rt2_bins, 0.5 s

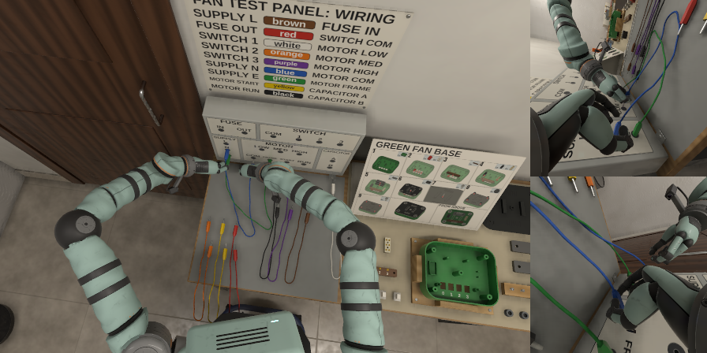R 653 98 55, 50 0 -87, 0 100 0, 1, tips 15 29 90, 15 48 93, 6 39 52. L 634 205 104, 54 -14 -83, 0 99 -17, 10, tips 14 -23 91, 14 -56 92, 5 -36 62. Base. Camera 223 -11 1146, 35 5 -93, 14 -99 0

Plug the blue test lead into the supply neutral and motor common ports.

0 134 129 127 128 128 128 255 128 128 128 128 128 128 128 128 128 128 128 128 128 128 128 222 128 128 128 128 128 128 128 128 128 128 128 128
